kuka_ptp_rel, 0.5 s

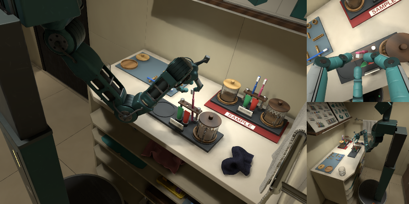R joints 51 31 117 67 -103 129, 483 -243 209, 50 2 -86, -67 -62 -41, 27, tips 0 -22 153, 19 11 153, -19 11 153. Torso joints 665. Base. Camera -263 -728 821, 57 52 -63, 72 -69 8

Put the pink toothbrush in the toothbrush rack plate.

PTP_REL {A1 -0.27, A2 -0.22, A3 -1.16, A4 -0.47, A5 0.59, A6 -1.04}
GRIP(31.6)
SET_thumb({thumb_x 0.0, thumb_y -2.2, thumb_z -0.2})
SET_index({index_x 1.5, index_y 1.3, index_z -0.1})
SET_middle({middle_x -1.9, middle_y 0.5, middle_z -0.1})
